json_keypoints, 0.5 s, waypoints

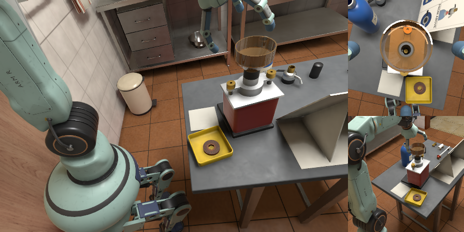R 438 -84 370, 45 -8 -89, -59 -78 -23, 125, tips 0 -71 146, 61 35 147, -61 35 147. Base. Camera 150 -438 583, 15 66 -73, 89 -41 -20
{"arm": {"points": [384.1, -74.6, 476.2, 480.8, -28.2, 386.0, 395.6, -140.6, 353.1], "thumb": [0.0, -70.7, 146.4], "index": [60.9, 35.0, 146.8], "middle": [-60.9, 35.2, 146.6]}, "base": [0.0, 0.0, 0.000]}

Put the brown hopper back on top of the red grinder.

{"arm": {"points": [382.6, -73.8, 482.4, 479.0, -27.5, 391.8, 393.8, -139.6, 359.2], "thumb": [0.0, -70.6, 146.5], "index": [60.6, 34.9, 146.9], "middle": [-61.6, 35.6, 146.4]}, "base": [-0.3, 0.1, 0.000]}
